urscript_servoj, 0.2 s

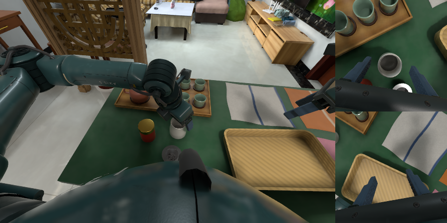R joints 72 80 -60 120 -84 83 -6, 409 -314 169, 24 24 -94, 70 -71 0, 65. L joints 84 28 -88 121 -111 79 54, 388 11 90, 25 -23 -94, -65 -76 1, 86. Torso joints 285. Base. Head 8 50. Camera 106 11 459, 64 9 -76, 14 -99 0
servoj([1.2609, 1.4033, -1.0415, 2.0873, -1.4698, 1.4465, -0.0978]) # right
rq_move(105) # right
servoj([1.4588, 0.4953, -1.5426, 2.1197, -1.9405, 1.3852, 0.9359]) # left
rq_move(56) # left
set_torso([0.285])
set_base([0.000, 0.000, 0.0000])
set_head([0.1400, 0.8710])

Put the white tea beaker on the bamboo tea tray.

servoj([1.4138, 0.4942, -1.5813, 2.1105, -2.0059, 1.3576, 0.9393]) # left
set_head([0.1391, 0.8681])
